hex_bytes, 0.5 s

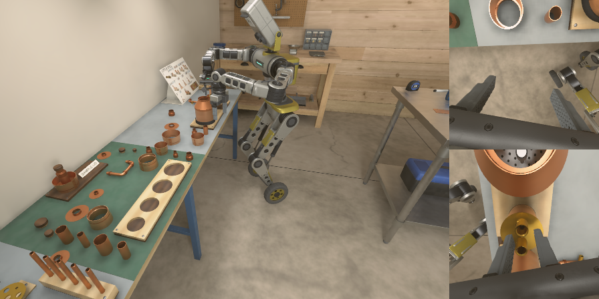R -115 553 1478, 0 100 0, -100 0 3, 32. L -34 537 1117, 0 100 0, 50 0 87, 88. Base. Camera 720, -1 57 82, 100 2 0

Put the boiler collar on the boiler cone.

37E8E969F7F4804801B5BBFF59AB2F7EF8137FE2AC800800800
